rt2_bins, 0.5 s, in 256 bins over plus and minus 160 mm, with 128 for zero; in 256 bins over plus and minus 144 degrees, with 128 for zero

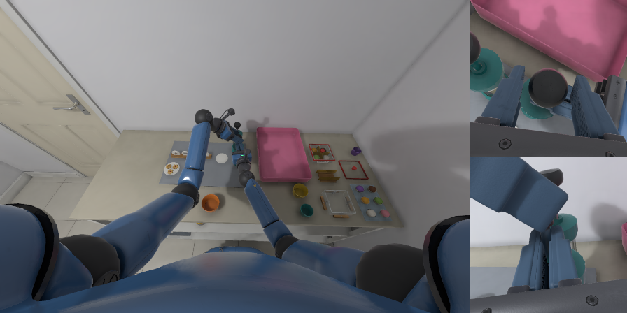R 658 -1 183, 98 18 -4, 18 -98 0, 9. L 657 0 235, 23 -65 -73, -94 -35 2, 50. Base. Camera 103 2 834, 58 1 -81, 3 -100 0

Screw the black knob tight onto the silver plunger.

0 128 128 128 128 128 128 255 129 127 125 157 141 156 119 128 128 128
